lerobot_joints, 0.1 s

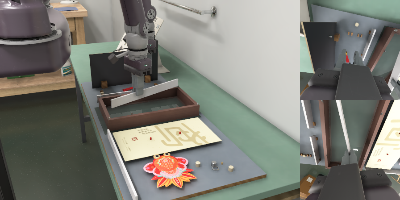R joints -41 48 39 72 -1 21 22, 370 77 106, 0 -1 -100, 34 -94 1, 5. L joints 15 63 10 86 0 20 -15, 477 302 108, 0 0 -100, 0 -100 0, 26. Torso joints 829. Base. Camera 100 -819 524, 30 85 -44, 94 -33 0
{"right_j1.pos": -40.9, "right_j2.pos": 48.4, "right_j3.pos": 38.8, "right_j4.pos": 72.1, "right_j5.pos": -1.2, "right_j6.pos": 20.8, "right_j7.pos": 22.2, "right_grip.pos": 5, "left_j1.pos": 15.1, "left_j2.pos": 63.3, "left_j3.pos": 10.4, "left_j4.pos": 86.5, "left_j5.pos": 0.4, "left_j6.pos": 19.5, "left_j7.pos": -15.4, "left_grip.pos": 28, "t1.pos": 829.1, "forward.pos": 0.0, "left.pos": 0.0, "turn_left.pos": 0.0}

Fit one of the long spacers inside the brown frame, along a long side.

{"right_j1.pos": -42.8, "right_j2.pos": 48.9, "right_j3.pos": 38.6, "right_j4.pos": 71.6, "right_j5.pos": 0.8, "right_j6.pos": 21.0, "right_j7.pos": 25.8, "right_grip.pos": 0, "left_j1.pos": 15.0, "left_j2.pos": 63.3, "left_j3.pos": 10.3, "left_j4.pos": 86.4, "left_j5.pos": 0.3, "left_j6.pos": 19.6, "left_j7.pos": -15.3, "left_grip.pos": 28, "t1.pos": 829.1, "forward.pos": 0.1, "left.pos": -0.1, "turn_left.pos": 0.0}
